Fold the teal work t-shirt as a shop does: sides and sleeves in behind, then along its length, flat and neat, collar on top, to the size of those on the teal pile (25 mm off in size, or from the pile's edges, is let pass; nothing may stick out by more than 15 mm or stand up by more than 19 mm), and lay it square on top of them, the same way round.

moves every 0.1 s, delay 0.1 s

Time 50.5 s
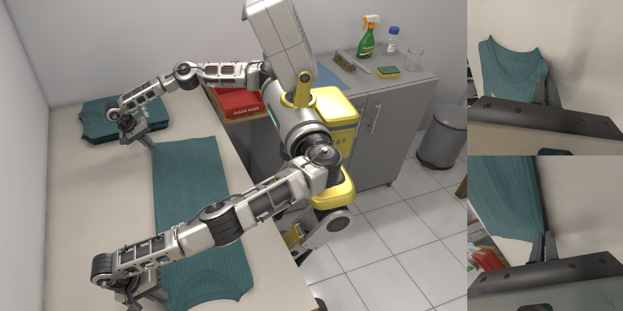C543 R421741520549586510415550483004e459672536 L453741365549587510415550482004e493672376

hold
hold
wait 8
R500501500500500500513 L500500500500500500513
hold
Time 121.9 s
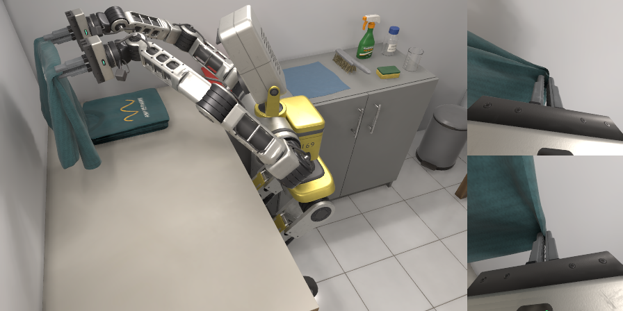C543 R361624507412509453492400495004e455655576 L386624460412509453492400496007e489638444

hold
hold
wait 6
B498500500
B489500500
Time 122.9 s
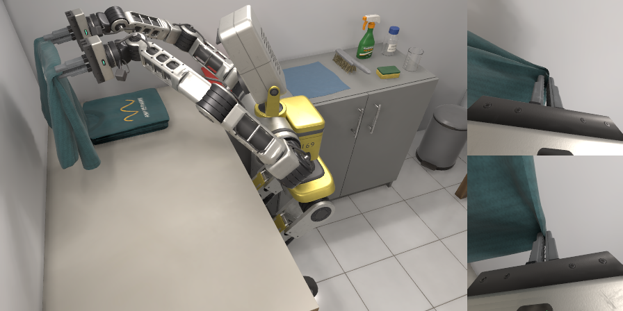C543 R361624507412509453492400495004e456655576 L386624460412509453492400496007e490638444

B477500500
B471500500
B477500500
B491500498
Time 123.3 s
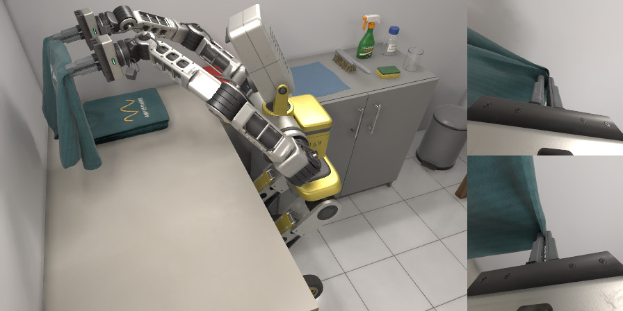C543 R371624510412509453492400495004e466655579 L396624463412508453493400496007e500638447

B500500486
B502500469
R501499503 L501499503 B501500453
L501499503 B500500442
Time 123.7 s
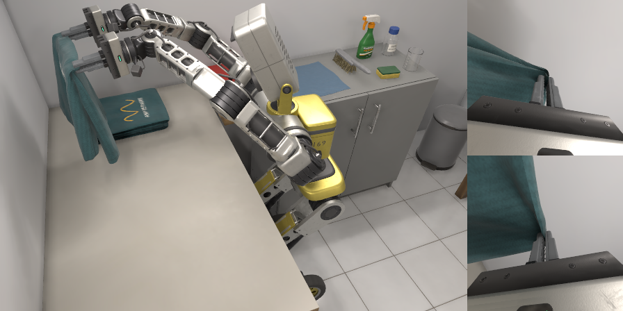C543 R372625522409510459492400495004e473655586 L394624473410509458492400496007e495638451

B500500438
R500500501 B500500442
B500500451
R500500499 B500500465
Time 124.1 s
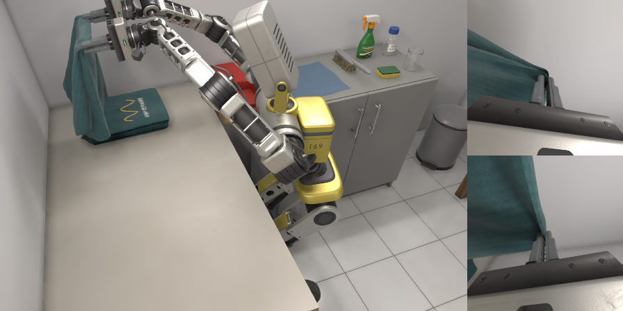C543 R380624554404509475491400497004e490655598 L393624502404509475492400498007e488638462

B500500482
R499500497 L500499498
hold
hold
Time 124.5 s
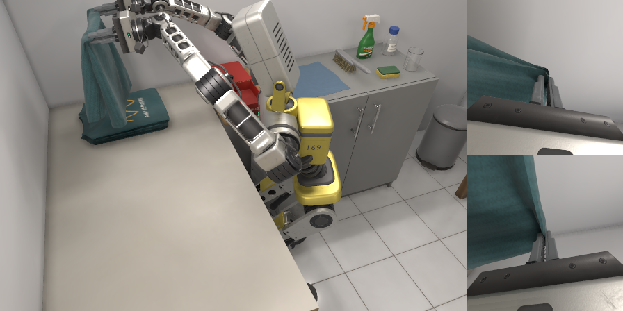C543 R383625561402509480491400497004e493655600 L393624509402509480492400498007e487638463

L500500500
hold
hold
hold
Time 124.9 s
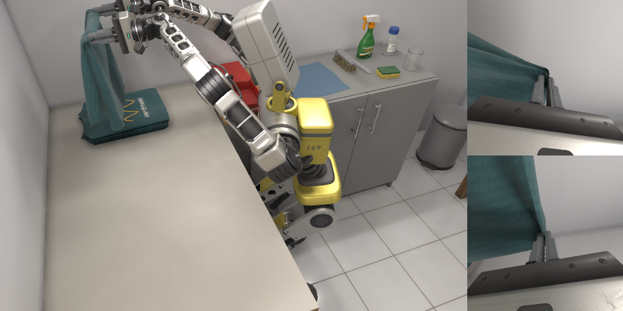C543 R382625561402509480491400497004e493655600 L393624509402509480492400498007e487638463

R500500500
hold
Re501498502 L500501500e499496498
Re501496504 Le499492496
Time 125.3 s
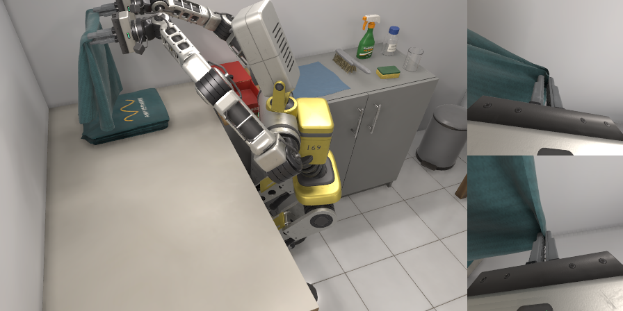C543 R382625561402509480491400497004e493654600 L393624509402509480492400498007e487637463

R500501500e502494505 Le499489496
Re502493505 Le498488496
Re502492506 Le498486495
Re502491507 Le498484495
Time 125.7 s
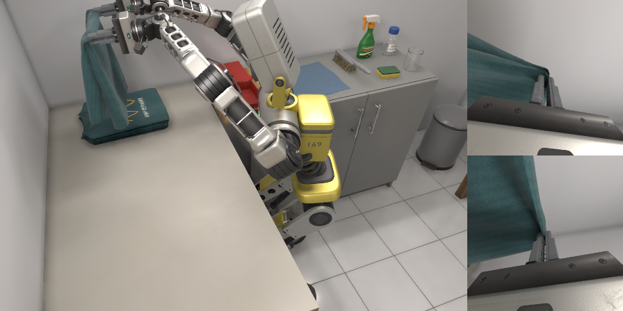C543 R382625561402509480491400497004e494651602 L393624509402509480492400498007e486632461

Re502490507 Le497483495
Re502489507 Le497483496
Re502489507 Le497482496
Re502489507 Le497482497
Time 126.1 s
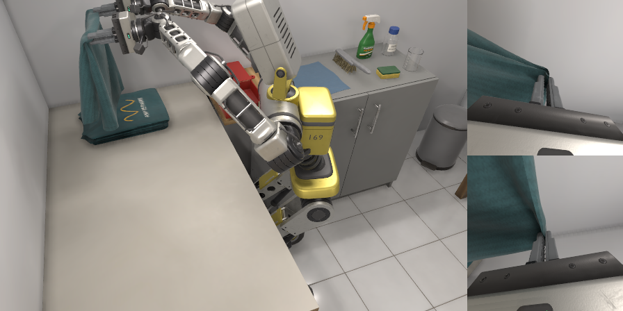C543 R382625561402509480491400498004e495646605 L393624509402508480492400498007e485624459

Re502489506 Le496482497
Re501489506 Le496483498
Re501489505 Le496483498
Re501489505 Le496483499
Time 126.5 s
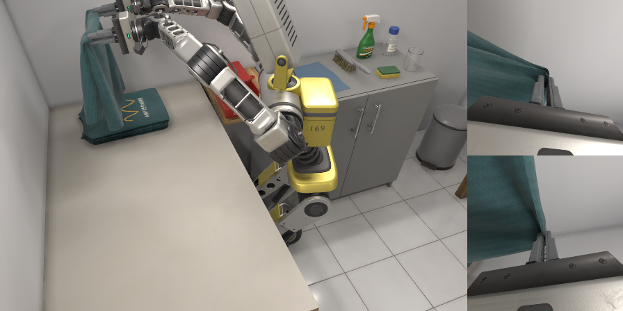C543 R382625561402509480491400497004e495641608 L393624509402508480492400498007e483616458

Re501489505 Le496483499
Re501490505 Le496484500
Re501491504 Le497486500
Re500493503 Le497488500
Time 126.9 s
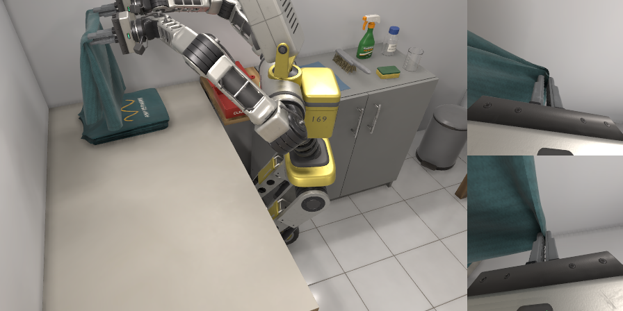C543 R382625561402509480491400498004e496637610 L393624509402508480492400498007e482609458

R500499500e500494502 Le498490501
Re500495502 L500499500e498492501
Le498494500
hold
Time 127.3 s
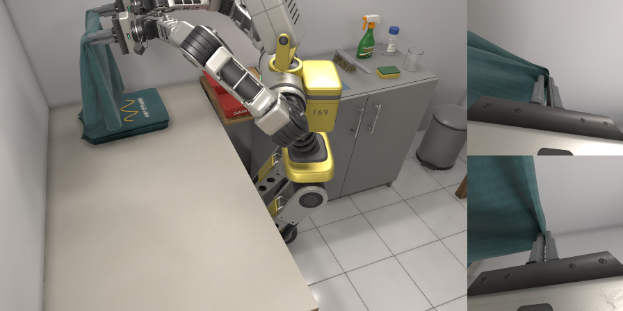C543 R382625561402509480491400498004e496634610 L393624509402509480492400498007e481605458

R500499500
hold
hold
hold
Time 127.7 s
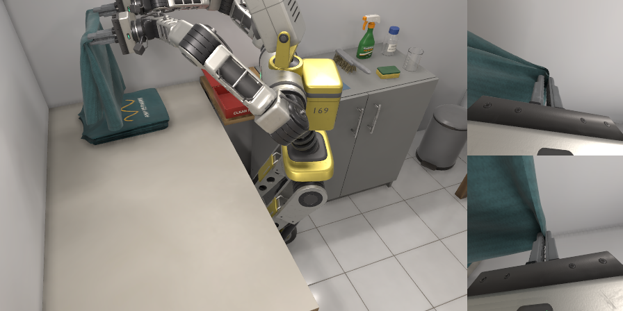C543 R382625561402509480491400498004e495634611 L393624509402509480492400498007e481605458

hold
hold
hold
hold
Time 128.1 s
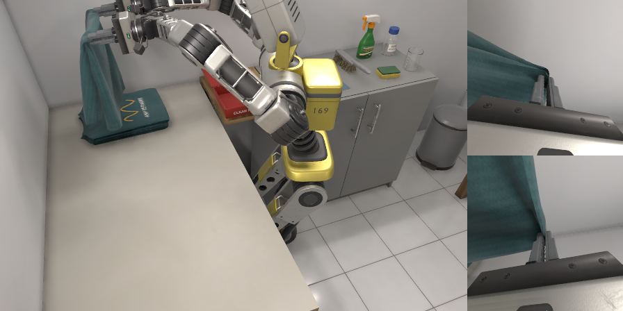C543 R382625561402509480491400497004e495634610 L393624509402509480492400498007e481605458

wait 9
R501500501 L501500501
R501500503499500500500 L501501503500501500500
R501501505499501500500 L502502505
R501502507 L502503507500502499500
R501504509500501500500 L503503510500503499500
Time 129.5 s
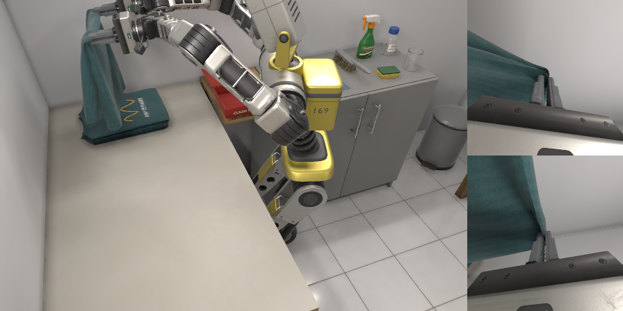C543 R383625563402509481491400498004e496635611 L394625511402509481491400498007e481606459

R501504512500502500500 L504504513500504499500
R502505514500502499500 L505506516500505499500
R502506516500502499500 L506507518500505499500
R502507519500503499500 L507507521500506499500
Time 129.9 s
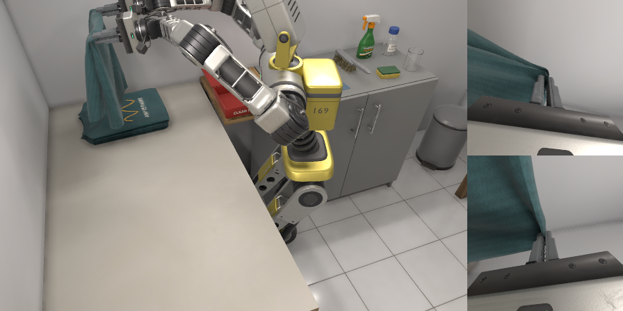C543 R383627568402511483490401498004e499636613 L395627517401511487489401499007e480606460

R502509521500503499500 L507508523501506499500e501501509
R503510523500503498500 L508509526501507499500e501502510
R503510524500503498500 L509510528500508499500e501504510
R503510525500503499500 L509511528500508498500
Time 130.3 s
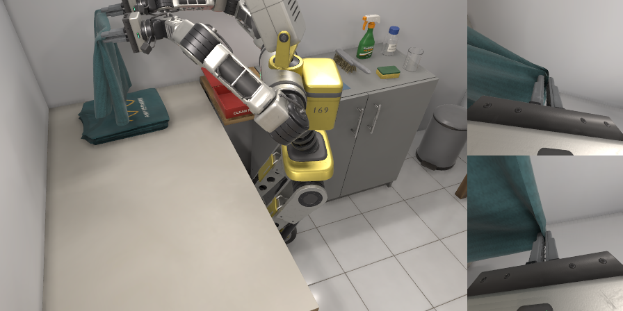C543 R385631578402513488487401498004e503638616 L399631527401512497488401499007e481608465

R503510525500504499500 L509510527500508498500e496509507
R503510524500504498500 L508509526499508499500e493512505
R502509521500503498500 L507508524500507499500
R502507519500503499500 L507508522500506499500
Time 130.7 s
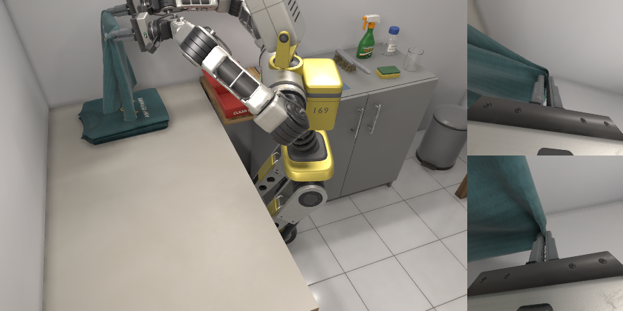C543 R386636589401515493485401499004e507640619 L403636539402515509485401502007e479612468

R502506517500503499500 L507507520500505499500
R502505515 L506506516500505499500
R501505512500501499500 L504505513500504499500
R501504510499502499500 L503504511500503499500
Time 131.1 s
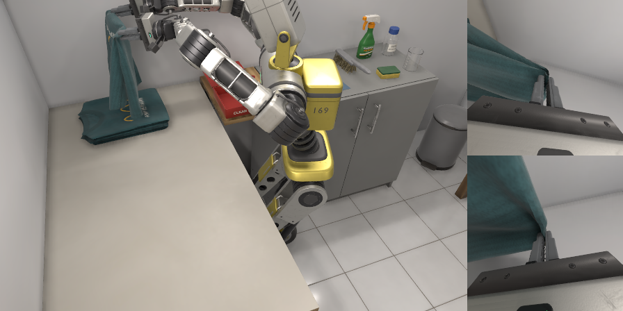C543 R387639596401517496483401499004e509641620 L405639547403517517484401503007e479614471

R501503508 L503503509500503500500
R501502505 L502502505
R501501503 L501501503500501500500
R500500501
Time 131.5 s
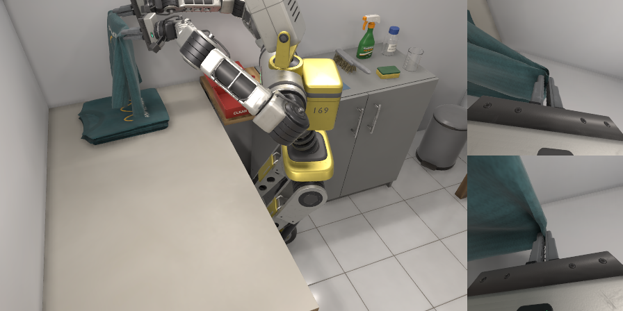C543 R387640599402517497483401500004e510642620 L406640551403517520483401503007e479615472

hold
hold
hold
hold
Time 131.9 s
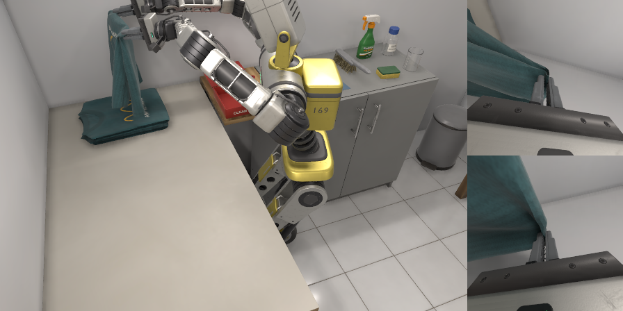C543 R387640599402517498483402500004e510642620 L406640551404517520483402503007e479615472

hold
hold
R500499499
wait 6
R466503488500501500500e467491482 L466503488500502500500
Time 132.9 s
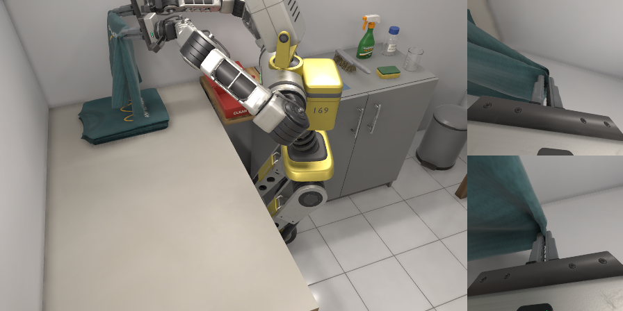C543 R387640599402517497483402500004e510642620 L406640551404517520483402503007e479615472

R433506476500502500500e438487461 L433506476500504500500
R430509472 L429509472500503499500
R449507479500502500500 L449507479500503500500
R461504486500502500500 L461504485500503500500
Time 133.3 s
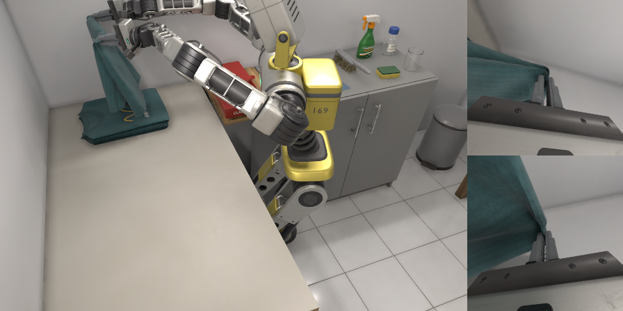C543 R363643589402518499482402500004e486638603 L382643542405518524482402504007e472625468

R460505485 L460505484
R465503486500501500500 L466503486500501500500
R482496492 L483496493
R496505499500501499500 L496506499500501499500
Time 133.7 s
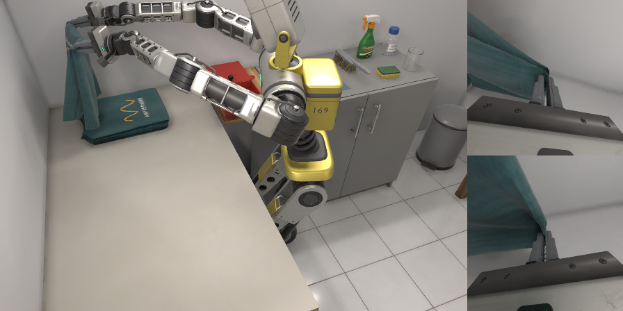C543 R348644584402518501482402500004e474639587 L367644536405518526482402505007e470633470

R502537502500500497500 L502538502499501497500
R502569502500500495500 L502567501499500495500
R505581503499500494500 L505580503498500494500
R514572505499500493500 L514572505498499494500
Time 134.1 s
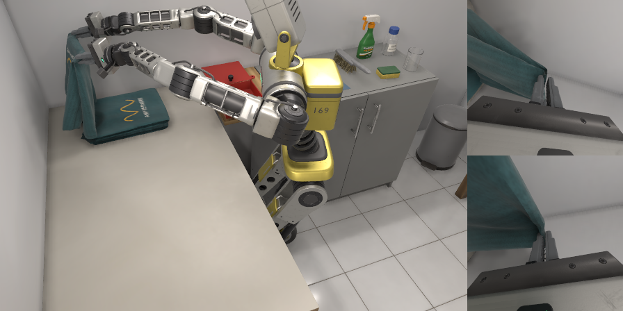C543 R348664584403524501476403500004e474649590 L368664537407524527477403506007e467644469

R526552510500499494500 L526552510499497495500
R534534514500497495500 L533534513499496496500
R537525515500496495500 L537525515499495495500
R530518511500496496500 L530518512499496496500e501508505
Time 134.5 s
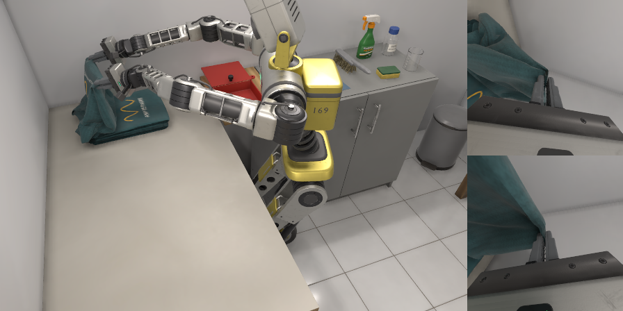C543 R360685589405532499468405500004e484657603 L379685541408531522470405507007e467649471

R515509505 L515509505e499508501
hold
hold
hold
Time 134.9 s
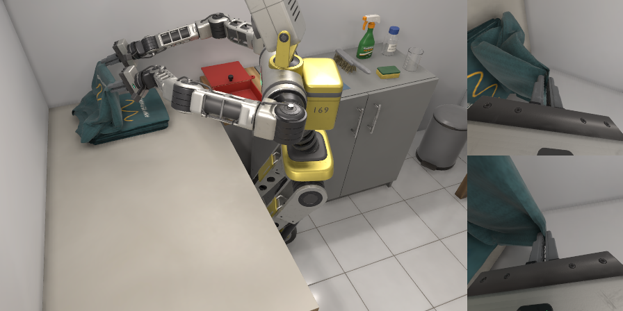C543 R366689591406534496466406499004e487657606 L385689543408534519467406507007e467651471

hold
R500500500
L499499500
hold
hold
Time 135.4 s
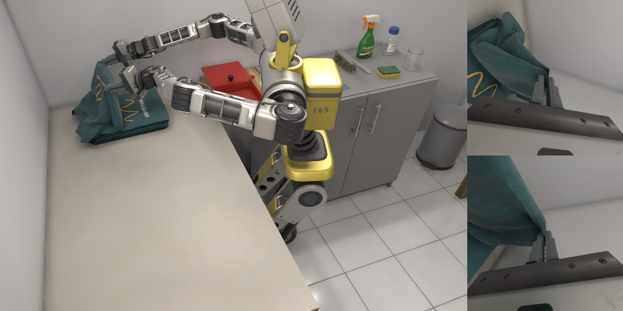C543 R366689591406534496466406499004e487657606 L385688543408534519467406507007e467650471

hold
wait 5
R503502501500500499500 L503502501500500499500
R506505502 L506505502
R510510504500499499500 L510510504500499499500
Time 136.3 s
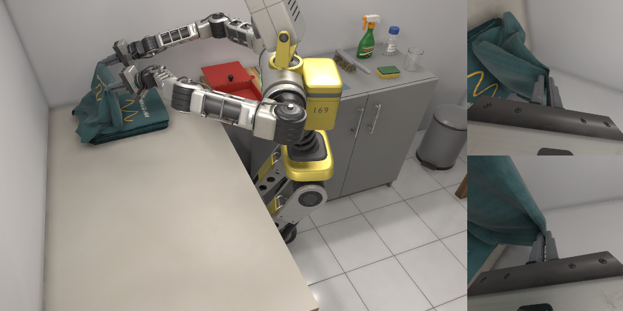C543 R367689591406535496465406499004e488657607 L386689544408535519466406507007e467651471

R515515506500499498500 L515515506500499499500
R520520508500498498500 L520520508499499498500e502513504
R524524510500498498500 L524523509499499498500e502518505
R526526510500498497500 L526525510500499498500e504514505
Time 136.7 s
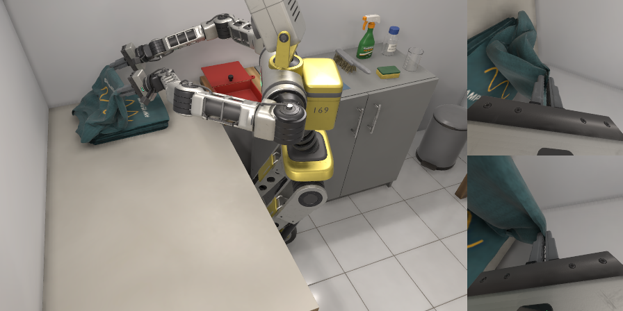C543 R376698595407537494463407497004e495661613 L395698547409537517464407507007e468656472

R526526510500498497500 L526526511500499497500e505517507
R526526509500498497500e522514511 L526525510e505521507
R525525509500498497500e523516510 L525525510499499498500
R522520508 L521520509500499498500
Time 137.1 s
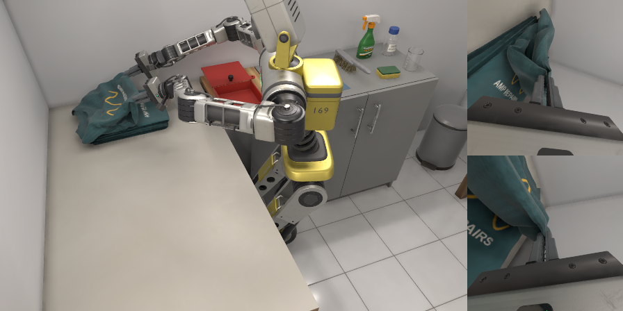C543 R387709599409541491459409496004e505666618 L406709552410540516460408507007e471664476

R517517506500499499500 L517517506500499498500e506518504
R511512505500499499500 L512512504e505519500
R507507502500499499500 L506507502e503513500
R504503501 L502502501e502507500
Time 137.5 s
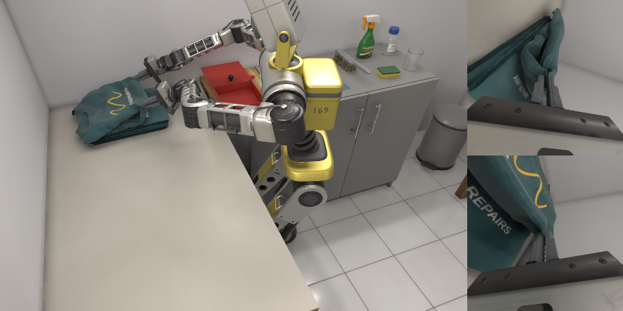C543 R393714601410542490458409495004e509668619 L412714553410542515459409507007e473670477

R501502500500500499500
hold
hold
R500500500
hold
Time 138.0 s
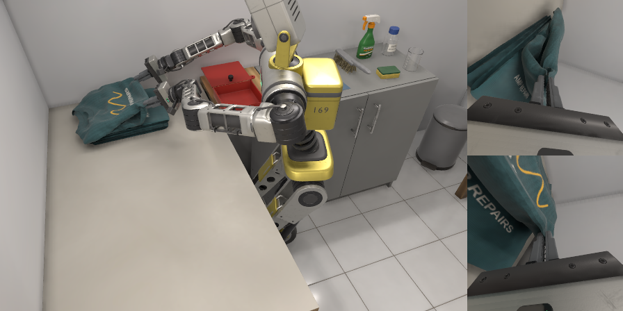C543 R393715601410542490458409495004e509668619 L412714554410542515459409507007e473671477

hold
hold
R500499500e501506500
Re502506501 Le498502499
Re501504502 L501499500e497504498
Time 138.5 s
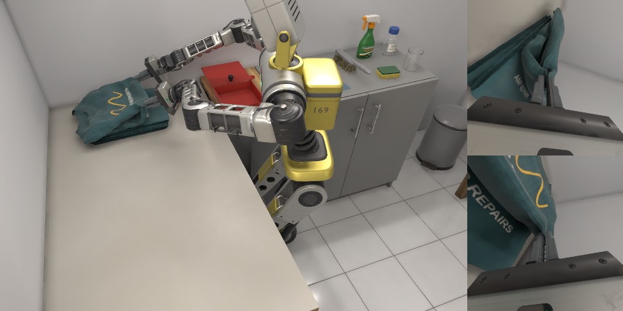C543 R393715601410543490458409495004e510669619 L412715554410542515459409507007e473672477

Re501503503 Le496506497
Re501505503 Le496507497
Re502507503 Le497508498
Re502507502 Le497508498
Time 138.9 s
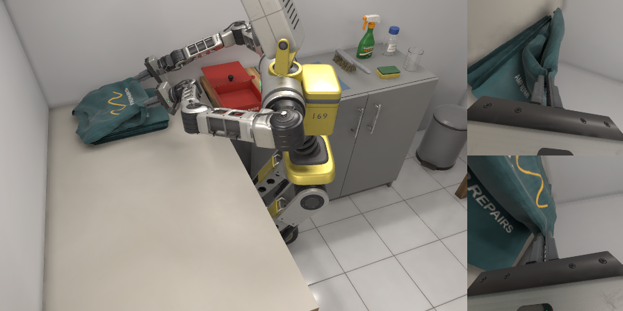C543 R393715602410542490458409495004e511672621 L412714554410542515459409507007e471675476

Re502507502 L499500500e497508498
Re502507502 Le497507498
R500501500
Re501504500 L500500500e499503499
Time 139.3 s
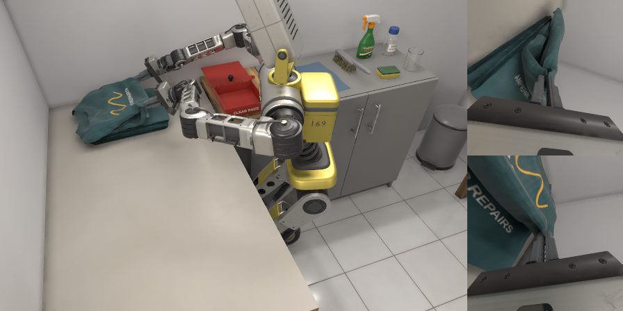C543 R393715602410542490458409495004e511675621 L412715554410542515459409507007e470677475

hold
hold
hold
hold
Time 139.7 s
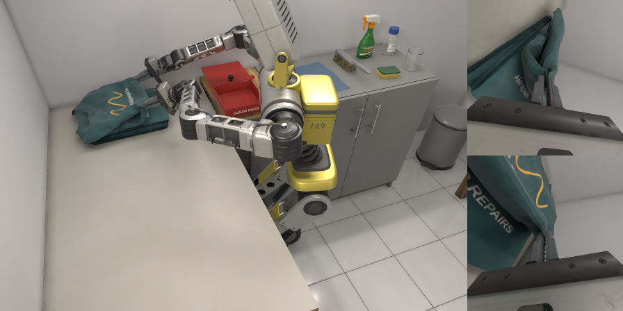C543 R393715601410542490458409495004e511675621 L412715554410542515459409507007e470678475

hold
R498500499 L499500500 B499500500
R495500498 L496500499 B497500498
R492500497 L492500498 B494500495
R489500497500499500500 L489500497500499499500 B490500492
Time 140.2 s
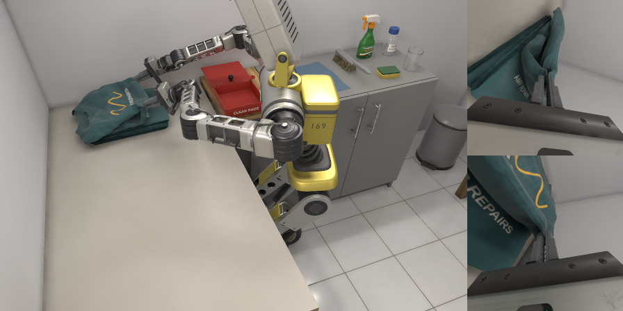C543 R393715602410542491458409496004e511676621 L412715554411542516459409507007e471678475

R486500496 L488500496 B488500491
R484499495500499500500 L487499496500499500500 B487500491
R482500493 L484500493 B487500491
R483500493500499500500 L485500493500499500500 B488500491
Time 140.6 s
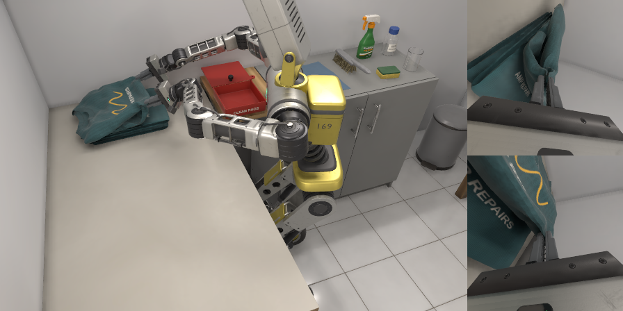C543 R394715604410542491458409496004e513675618 L413715556411542517458409508007e476678477

R485500493500499500500 L487500493500498500500 B490500492
R488500493500499500500e487496493 L491500494 B493500495
R492500493500499500500 L494500494500499500500 B496500497
R494500492500498500500 L496500493500498500500
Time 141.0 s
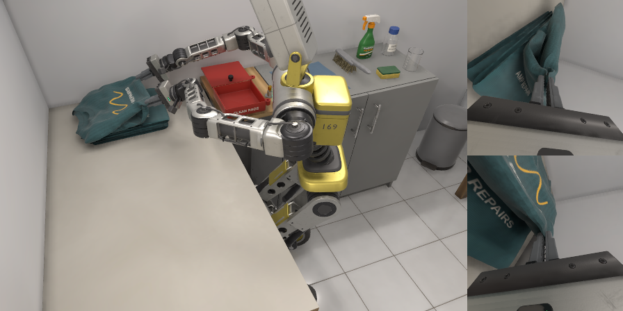C543 R394715603410542491458409496004e513674616 L413714555411542517458409508007e479678477

R495501492 L497500493 B501500498
R495500492500499499500 L498500493500499500500 B501500495
R496500494500499499500 L498500494 B500500492
R497500494500499500500 L498500495500499500500 B500500490
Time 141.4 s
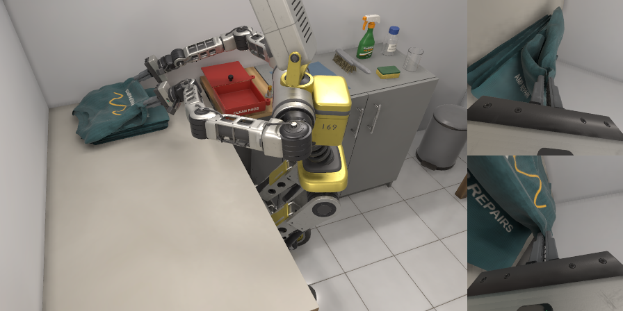C543 R393715603410543491458410496004e512674615 L412715555411542516458409508007e477678476

R495500491500498500500 L497500492500498500500 B500500488
R493501488500498500500 L496501489500498500500 B500500485
R492500486500498500500 L495500488500498500500 B500500483
R490500484500497500500 L495500486500497500500 B500500482
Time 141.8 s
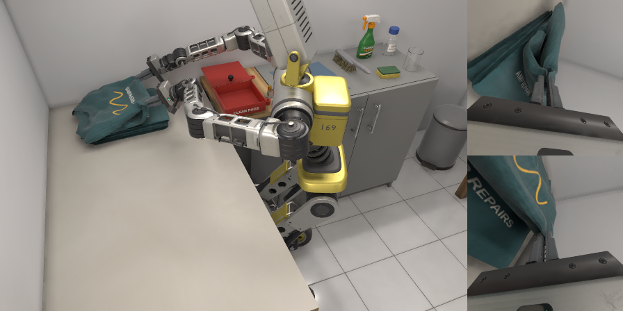C543 R395715605410542492458409496004e514674615 L413715557411542517458409508007e475678477

R488500482500497500500 L494500484500496500500 B499500480
R487500479500497500500 L493500482500496500500 B499500479
R487500479500496500500 L492499481500496500500e494497487 B500500478
R485500476500496499500 L491500479500496500500e493495486 B501500478
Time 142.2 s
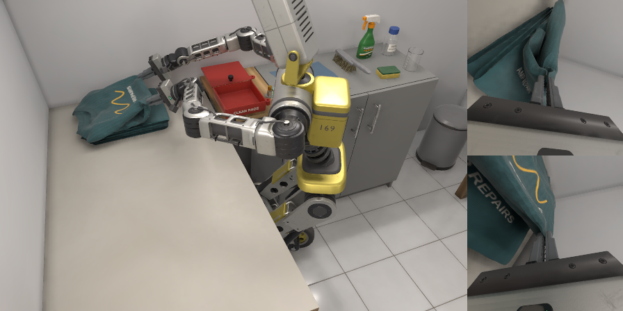C543 R396715607409542493458409496004e516674614 L414714558411542518458409508007e471678478

R484500475500496499500 L491501478500496500500 B500500477
R484500475500496500500 L491500477500496500500 B500500477
R485499476500496500500 L492499478500496500500 B500500477
R484500475500496500500 L491500478500495500500 B500500478
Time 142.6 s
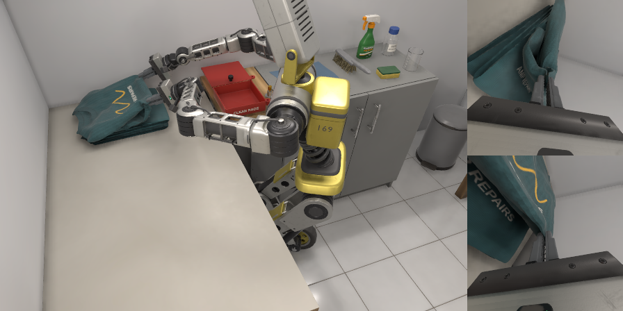C543 R397715607410542493458409497004e517675611 L414714559411542519459409509007e466677478

R483501474500496500500 L491500477500495500500 B500500480
R484500475500496500500 L491500477500496500500 B500500481
R485500477500496500500 L491500479500496500500 B500500482
R486500479500496500500 L492500481500496500500 B500500483
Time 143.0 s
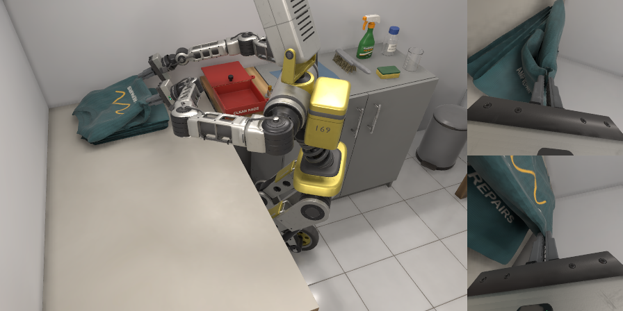C543 R396715606410542493458409497004e517678608 L414714558411542518459409508007e462677477

R487500480500496500500 L493500483500496500500e495495488 B500500486
R488500481500497500500 L494500483500497500500e495495490 B500500488
R490500483500497499500 L494500485500497500500e496498489 B500500490
R491499486 L495500488500497500500 B500500493
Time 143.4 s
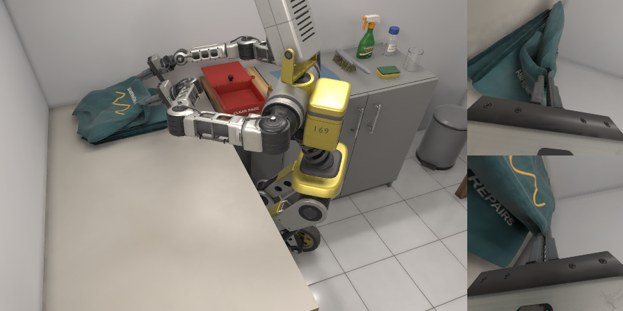C543 R395715605410542492458409496004e516680604 L413714556411542517459409508007e459676476

R493501489500498500500 L496501490 B500500496
R494500491 L497500492500499500500 B500500498
R496500493500499500500 L498500494500499500500
R497499496 L498500495500499500500
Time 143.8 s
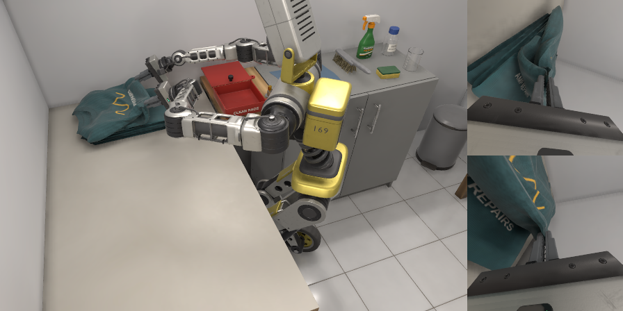C543 R393715602410542491458409495004e514681601 L412715554411542516458409507007e458676475

R498500497
R499500498499499500500 L499500499
hold
hold
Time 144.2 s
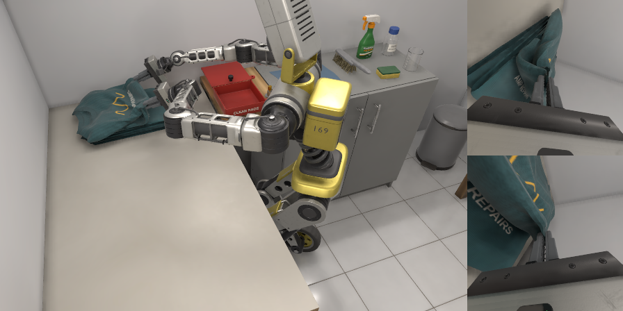C543 R393715601410542489458409495004e513682600 L412715553411542516458409507007e458676474

R500500500
hold
R501500501 L501500500
R502501501 L502501501500499500500
R504502503500500499500 L504502502500497499500
R507503504500499498500 L507503503499494499500
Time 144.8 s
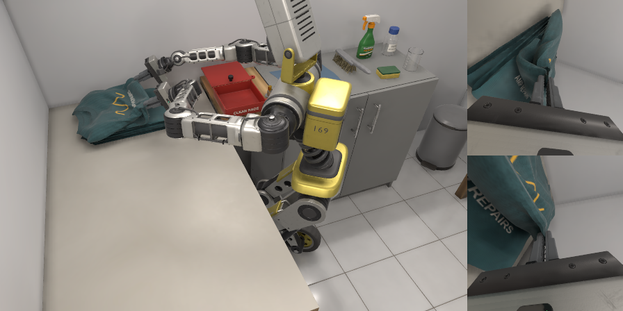C543 R393715601410542489458409495004e514682601 L413715554411543514458410506007e458677476

R511504506 L510504504499492499500
R514506508500498498500 L514506506500491498500
R515508508501497498500 L516508507500489498500
R516509508501497498500 L516509508500488498500
